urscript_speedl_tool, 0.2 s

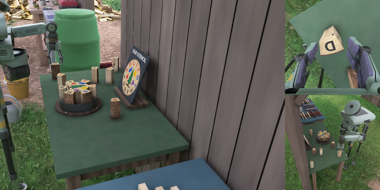R -579 651 1785, 0 100 0, 100 0 -6, 66. Base. Camera 775, 2 44 90, 100 -4 0

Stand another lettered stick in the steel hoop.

speedl(in_tool([0.000, 0.000, 0.004, 0.00, 0.00, 0.00]), a=5)
rq_move(152)
set_base([0.000, 0.000, 0.00])
